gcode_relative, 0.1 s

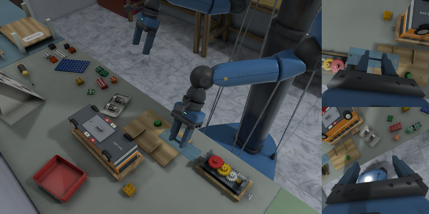R 385 -332 1020, 43 4 -90, -15 -98 -12, 94. L 504 60 904, 51 14 -85, 16 -99 -6, 36. Base. Camera 804 420 1568, -38 -57 -73, -81 59 -4

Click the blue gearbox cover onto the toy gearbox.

T2 G91 G1 X-9.5 Y20.2 Z4.8 A-0.4 B0.1 C-0.1 S0.0
